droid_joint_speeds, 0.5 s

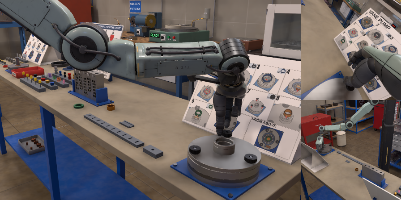R joints -13 43 48 34 -77 -70, 714 268 80, 0 0 -100, 19 98 0, 43, tips 23 26 149, 31 88 150, 8 89 150, -14 48 80. Torso joints 693. Base. Camera 622 -575 430, -14 94 -31, 99 15 0

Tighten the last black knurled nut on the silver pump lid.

[0.05, 0.24, -0.46, 0.05, 0.16, -0.18, 0.61, -0.002, -0.014, 0.001, 0.000, 0.000, 0.000, 0.000, 0.000, 0.000, 0.000, 0.000, 0.000, 0.000, 0.000, 0.000, 0.002]
